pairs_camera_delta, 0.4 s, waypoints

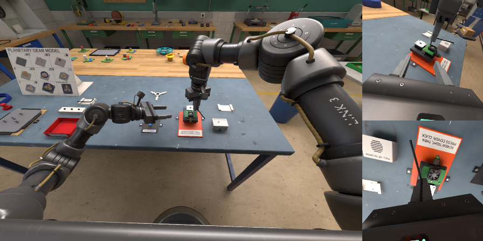R 79 -67 640, 0 68 74, -92 29 -27, 3. L -74 -45 613, 84 -7 53, 44 66 -61, 60. Base. Head 1 48. Camera 523, 0 -68 -74

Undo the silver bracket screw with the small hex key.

R: position x=+2 y=-1 z=+2 rotation rx=+0.0 ry=-32.6 rz=-35.3 grip=-3 | L: position x=+0 y=+0 z=+0 | base forward=+0 left=+0 turn_left=+0.0
